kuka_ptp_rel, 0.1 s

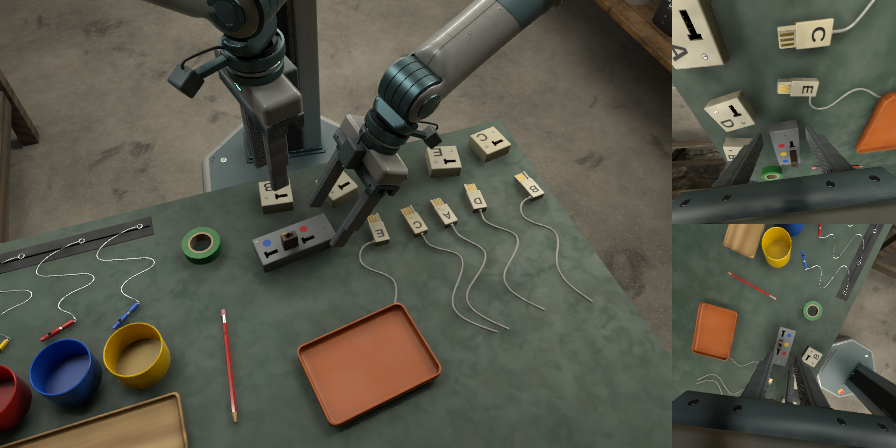R joints 110 17 -104 77 -69 87 -54, 683 -67 206, 0 0 -100, -93 -36 0, 37. L joints 98 28 -114 95 -76 40 -15, 659 13 39, 12 -48 -87, 97 25 -1, 78. Torso joints 644. Camera 1198 -74 770, -58 11 -81, 19 98 -1

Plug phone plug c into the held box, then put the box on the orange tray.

L: PTP_REL {A1 -0.27, A2 -0.26, A3 -0.08, A4 -0.18, A5 -0.27, A6 -0.21, A7 0.18}
